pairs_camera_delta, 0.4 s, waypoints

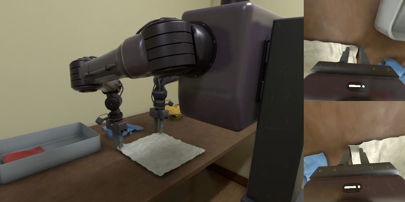R 36 164 1135, -4 99 16, 68 15 -72, 30. L -161 205 954, 6 96 26, -68 -15 71, 31. Base. Camera 1271, 2 -97 -25

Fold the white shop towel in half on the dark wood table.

R: position x=+1 y=+19 z=+5 | L: position x=+1 y=+19 z=+6 | base forward=+0 left=+0 turn_left=+0.0
